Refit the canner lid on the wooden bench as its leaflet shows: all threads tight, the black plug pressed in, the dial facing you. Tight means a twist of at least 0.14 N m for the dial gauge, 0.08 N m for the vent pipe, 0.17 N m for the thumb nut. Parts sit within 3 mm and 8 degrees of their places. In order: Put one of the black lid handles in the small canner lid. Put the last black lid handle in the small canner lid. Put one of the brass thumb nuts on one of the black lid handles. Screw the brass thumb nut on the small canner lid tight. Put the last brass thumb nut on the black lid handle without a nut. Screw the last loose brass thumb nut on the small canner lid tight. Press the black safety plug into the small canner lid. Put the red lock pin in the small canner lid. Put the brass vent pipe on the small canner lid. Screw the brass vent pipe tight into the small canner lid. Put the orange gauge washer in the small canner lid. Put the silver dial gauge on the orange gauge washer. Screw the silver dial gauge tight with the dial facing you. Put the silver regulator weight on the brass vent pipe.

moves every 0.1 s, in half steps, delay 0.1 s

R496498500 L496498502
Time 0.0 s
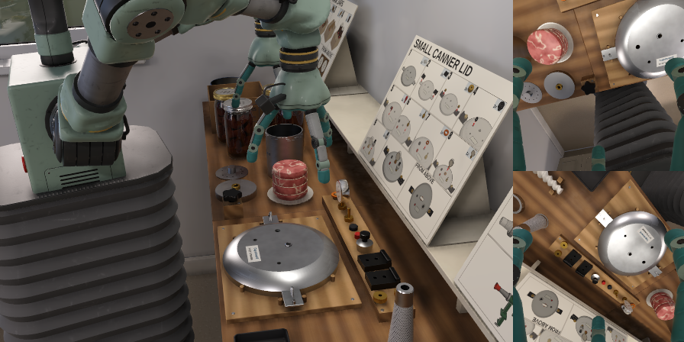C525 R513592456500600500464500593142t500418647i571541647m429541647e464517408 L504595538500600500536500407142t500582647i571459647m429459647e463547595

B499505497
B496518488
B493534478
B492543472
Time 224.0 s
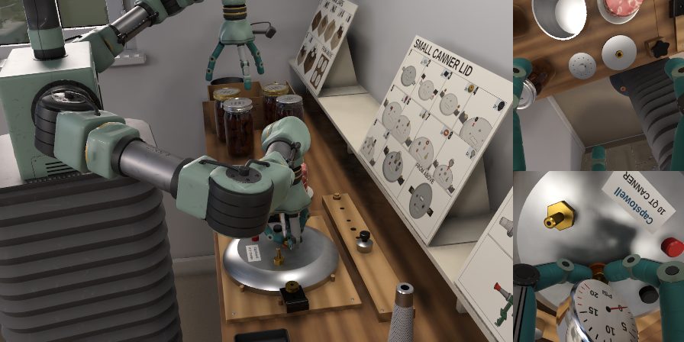C525 R509659495500600500480500598017t500484632i517505632m490512632e487596428 L484594595500600500528500404142t500582647i571459647m429459647e435548644

R496498500500526498500
R496498500500524498500i477497485m513483486
R496498500500522498500
R498498500500530500500i476499485m512481485
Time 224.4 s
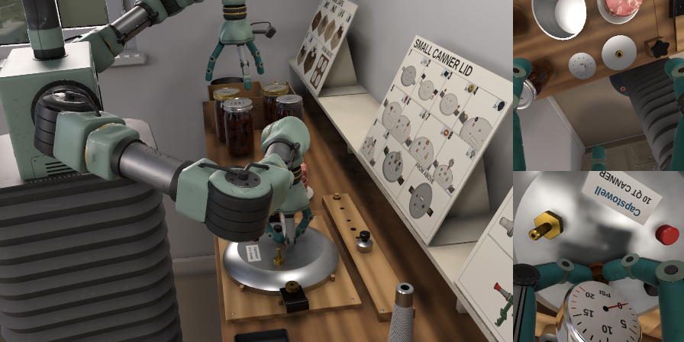C525 R509659495500600500497500600017t500484632i517503633m490513632e486597428 L484594595500600500528500404142t500582647i571459647m429459647e435548644

R498498500500542500500
R498498500500556500500
R500500500500562500500i476502485m511478485
R500498500500554500500
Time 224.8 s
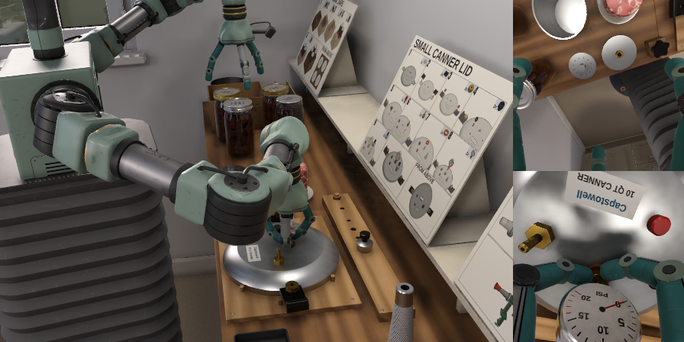C525 R508659495500600500517500599017t500485632i516501632m490514632e486599427 L484594595500600500528500404142t500582647i571459647m429459647e435548644

R502498500500536500500i476506486m510476485
hold
R502498500i476509486m508474485
Rm508473484
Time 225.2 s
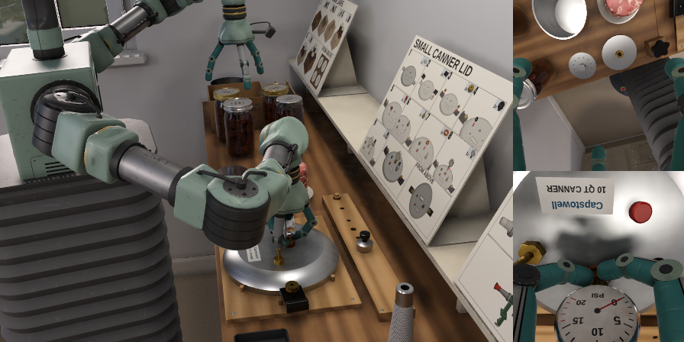C525 R508659495500600500539500592016t500485631i515499632m491516632e486601428 L484594595500600500528500404142t500582647i571459647m429459647e435548644

hold
R498498500500500500500
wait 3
R498498500500500500500
hold
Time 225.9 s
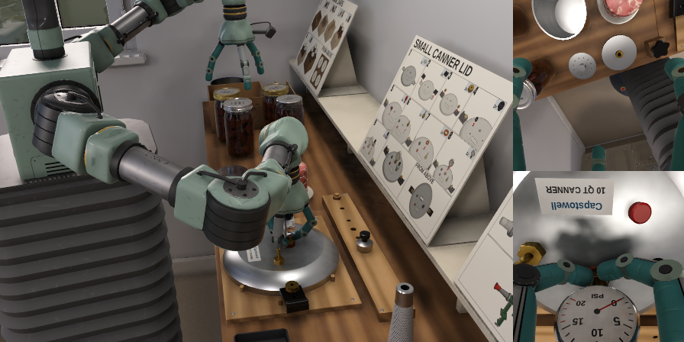C525 R508659495500600501539499592016t500485631i514499632m490516632e486601428 L484594595500600500528500404142t500582647i571459647m429459647e435548644

hold
hold
R498498500500500500500
hold
hold
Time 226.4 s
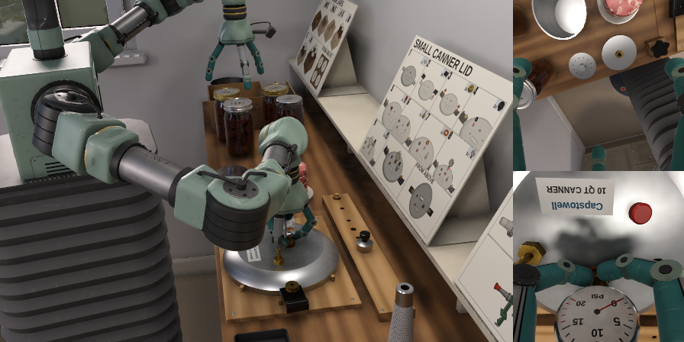C525 R508659495501600501538499592016t500486631i514499632m490516632e485601428 L484594595500600500528500404142t500582647i571459647m429459647e435548644

hold
hold
R500498500498500500500t500506496i486504493m507484492
R504498500498490500500t500501500i499500500m501498500
R504498500498452500500t500499500i501501500m499501500
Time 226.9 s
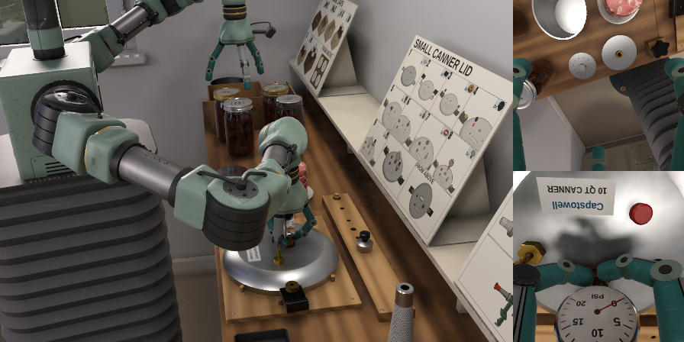C525 R508659495501600501537499593016t500485631i514499632m490516632e485601427 L484594595500600500528500404142t500582647i571459647m429459647e435548644

R504498498500408500500t500497500i502502500m497501500
R502498500500374500500t500496500i503502500m496502500
R500498500500358500500t500495500i506506500m495501500
R498496500500354500500t500495501i505507500m495497501
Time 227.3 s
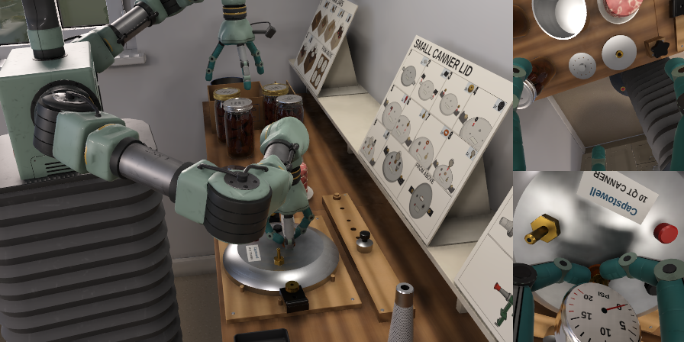C525 R509659495500600500489500599022t500482631i517501632m487517632e486598428 L484594595500600500528500404142t500582647i571459647m429459647e435548644

R496496500500352500500t500497501i502508500m496495500
R496496500500352500500t500499501i499505500m497495500
R498496500500354500500i498503500m498497500
R498496500500354500500
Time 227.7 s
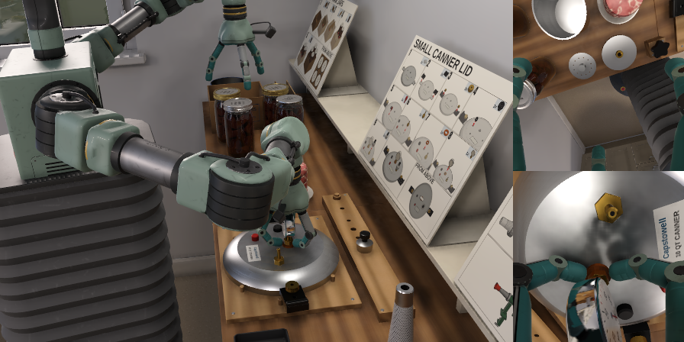C525 R508659495500600500420500560028t500478632i520509632m483512632e487593427 L484594595500600500528500404142t500582647i571459647m429459647e435548644

R498496500500362500500i499501500
R498498500500398500500
hold
hold
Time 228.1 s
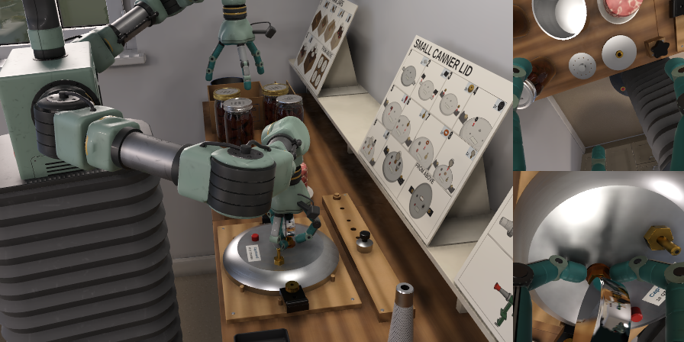C525 R509659495500600500400500493027t500478633i519510632m482511632e488588428 L484594595500600500528500404142t500582647i571459647m429459647e435548644

hold
R498496500
hold
Rt500505500i496498500m504497500
hold
Rt500505500i496498500m504497500
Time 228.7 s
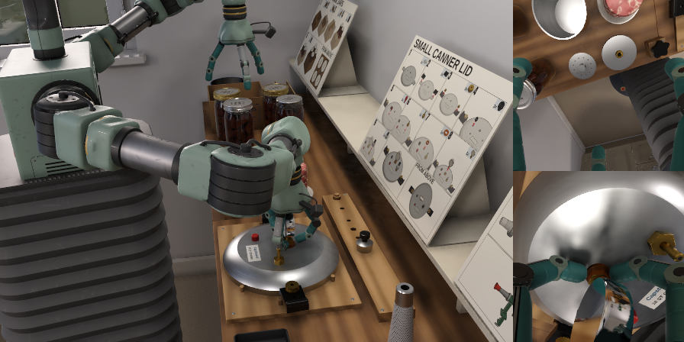C525 R509659495499600500401499489026t500479633i518510632m483511633e488588428 L484594595500600500528500404142t500582647i571459647m429459647e435548644

Rt500504500i496498500m504497500
Rt500504500i496498500m500499500
Rt500499500i498499500
R498498500500510500500t500504497i494496496m507496495
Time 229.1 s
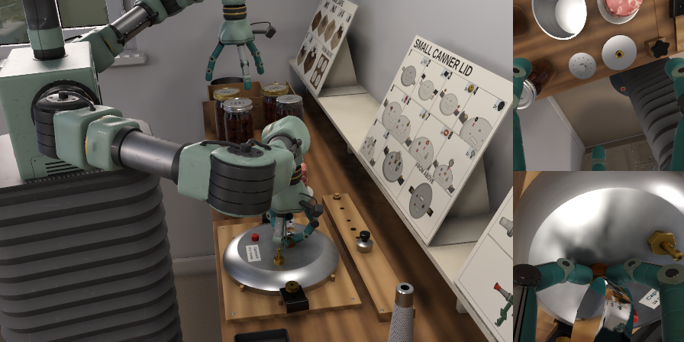C525 R509658495500600500401500489016t500485633i514508633m485508633e488588428 L484594595500600500528500404142t500582647i571459647m429459647e435548644

R496498500500530500500t500508494i489493491m514493490
R498498500500552500500t500509494i488493491m514492490
R498498500500564500500i488494491
R498498500500570500500t500510493i485494489m513491489e500510502
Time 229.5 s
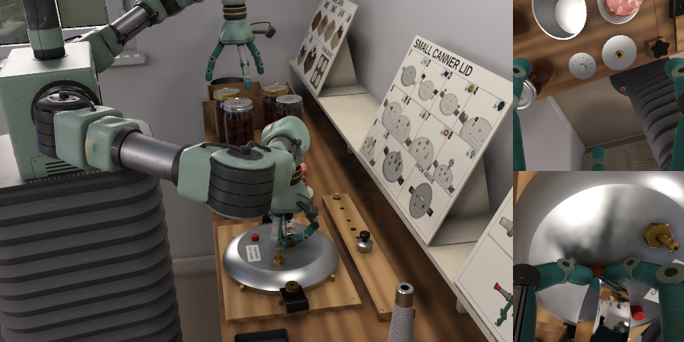C525 R509658495499600500400499506015t500485632i515506632m488509632e488589428 L484594595500600500528500404142t500582647i571459647m429459647e435548644

R498498498500570500500t500511492i482494487m514488488
R498498498500562500500t500513491i479494485m515486486
R498498500500494500500m514484486
Ri478496485
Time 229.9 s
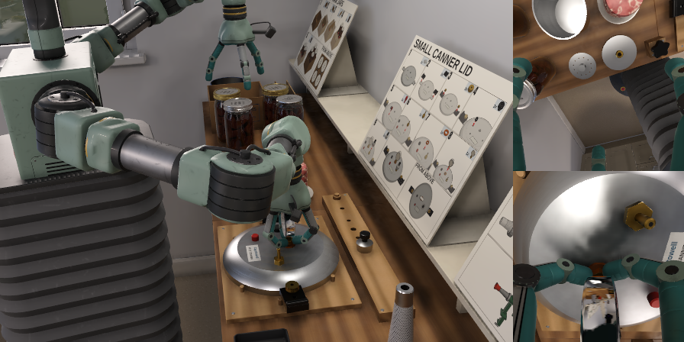C525 R509658495500600500409499541017t500484632i517504632m489513632e488590428 L484594595500600500528500404142t500582647i571459647m429459647e435548644

Ri477497485m513482486
hold
hold
R498496502t500510493i484495488m514487488
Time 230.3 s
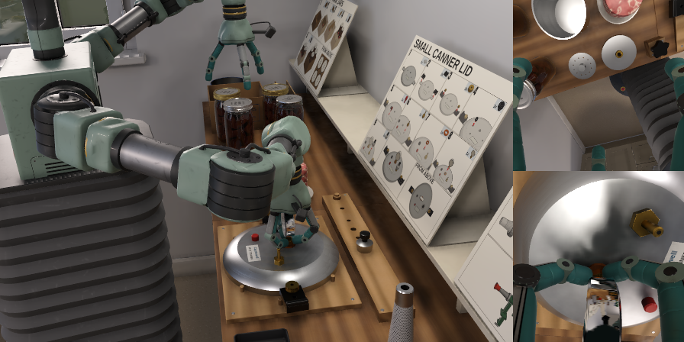C525 R509658494499600500404499527016t500484632i515505633m488511633e488589428 L484594595500600500528500404142t500582647i571459647m429459647e435548644

Rt500504497i493499496m505494496
R498494502t500499500i501500500m499500500
Rt500498500i502501500m498501500
R498492500t500496500i503502500m496502500
Rt500496500i503502500m496502500
R498492500t500489501i509507500m490504500
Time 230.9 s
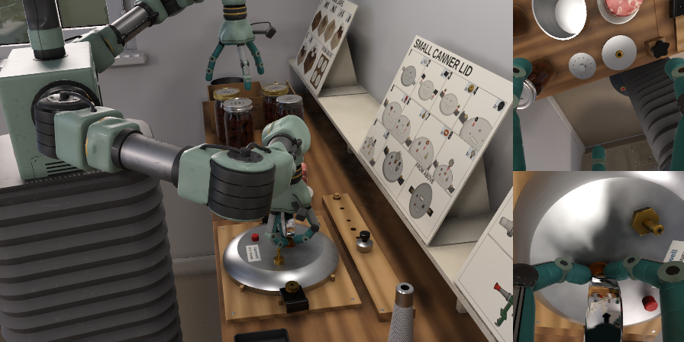C525 R509658495499600500404499527020t500482632i517506633m486512633e488589428 L484594595500600500528500404142t500582647i571459647m429459647e435548644

R498494500500502500500t500487500i510509500m488504500
R500494500500514500500t500490500
R500494502500530500500i504505500
R502494502500552498500m497500500
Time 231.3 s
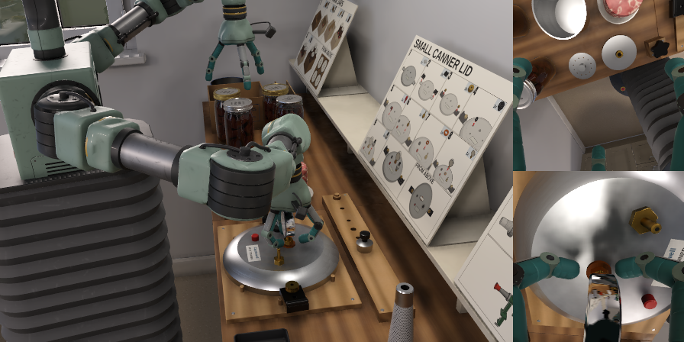C525 R509657495499600500404499529044t500469633i526514633m475516633e488589428 L484594595500600500528500404142t500582647i571459647m429459647e435548644

R504492502500570498500
R506492501500582500500
R506488501500582500500
R504474502500564500500
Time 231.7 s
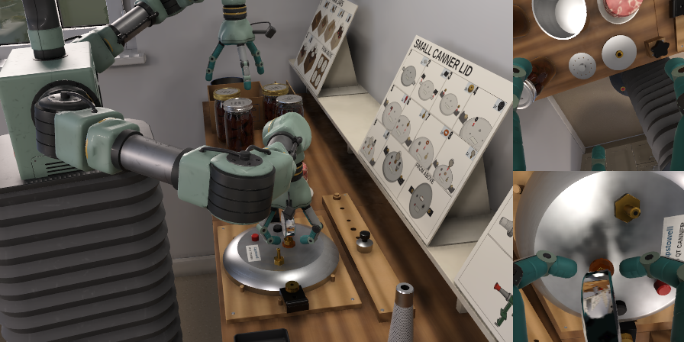C525 R510657495500600500419500559048t500468633i527516633m472516633e488591428 L484594595500600500528500404142t500582647i571459647m429459647e435548644

R502458502498540500500
R500440502
R498430500
R496416500500502500500
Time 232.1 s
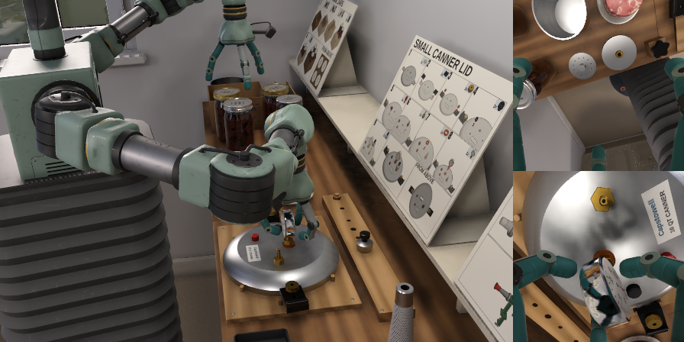C525 R511651495500600500440500580048t500468633i528516633m472516633e488590428 L484594595500600500528500404142t500582647i571459647m429459647e435548644

R498406500
R502392498500496498500
R509390493500488498500
R535420490500482498500
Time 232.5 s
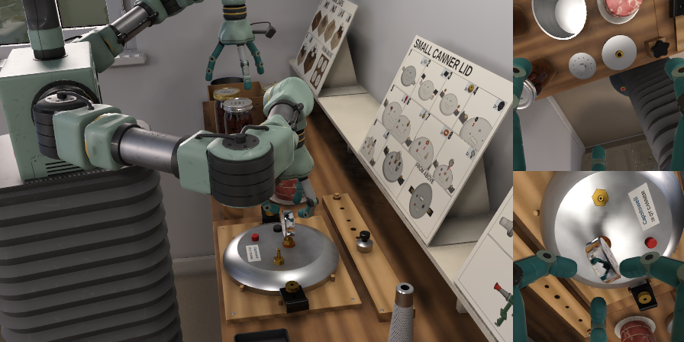C525 R511637495500600500440500580048t500468633i528516633m472516633e489582428 L484594595500600500528500404142t500582647i571459647m429459647e435548644

R563468489500480498500
R587524490500482498500
R600562493500484496500
R602584495500488496500
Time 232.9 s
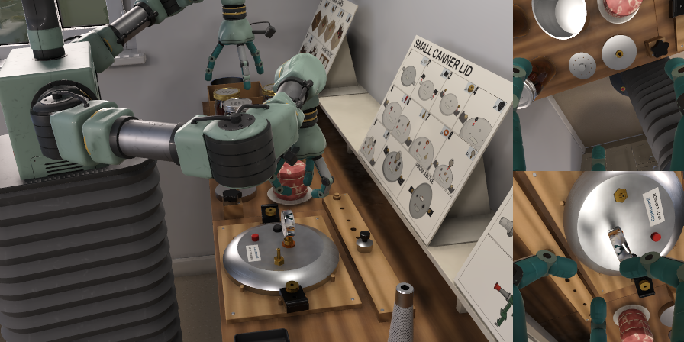C525 R519629494501600500432501574048t500468633i528516633m472516633e489576429 L484594595500600500528500404142t500582647i571459647m429459647e435548644

R600592497500490496500
R592586498
R581576501500496496500
R561556503
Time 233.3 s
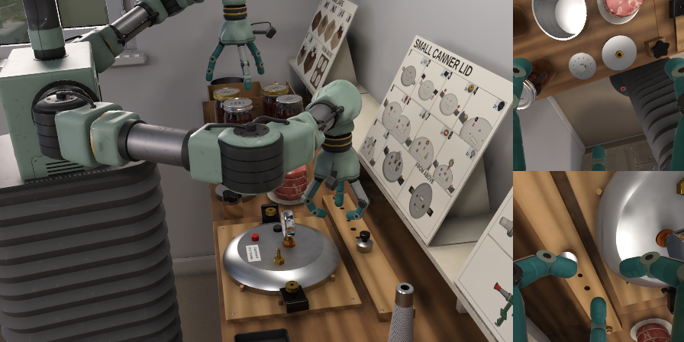C525 R536643493502600500428501569048t500468633i528516633m472516633e493583436 L484594595500600500528500404142t500582647i571459647m429459647e435548644

R543538505
R525520503
hold
hold
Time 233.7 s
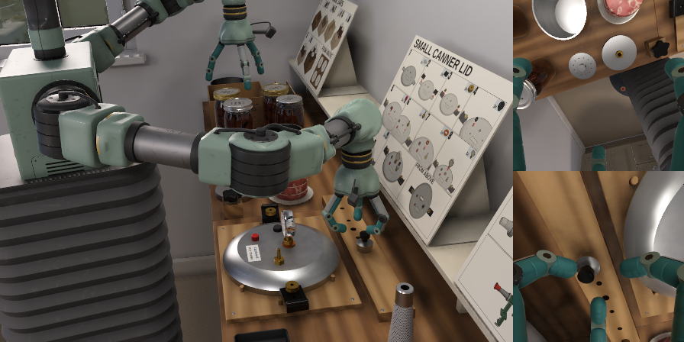C525 R545651493503600500427502569048t500468633i528516633m472516633e495587441 L484594595500600500528500404142t500582647i571459647m429459647e435548644

hold
hold
R502510504
R509526507
R515542512
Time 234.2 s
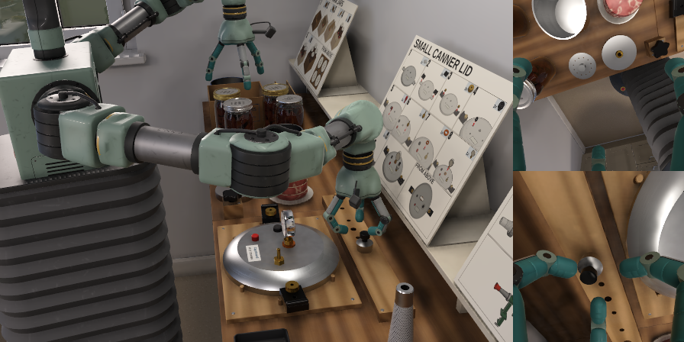C525 R545652493504600500427502569048t500468633i528516633m472516633e495587442 L484594595500600500528500404142t500582647i571459647m429459647e435548644

R518550514502500500500
R514550515
R509544509
R505536506
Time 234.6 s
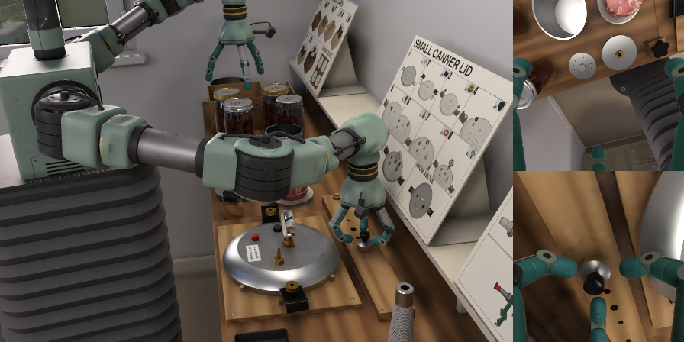C525 R548660495503600501427502569048t500468633i528516633m472516633e496592446 L484594595500600500528500404142t500582647i571459647m429459647e435548644

R502528502500500498500
hold
R498508500
hold
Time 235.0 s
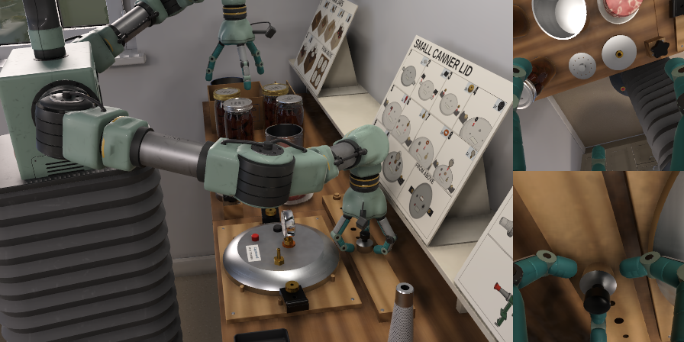C525 R549665496503600501427502569048t500468633i528516633m472516633e496595448 L484594595500600500528500404142t500582647i571459647m429459647e435548644

hold
hold
R496496500t500504500i497498500m503498500
Rt500505500i496498500m504498500
Rt500504500i495497500m505497500
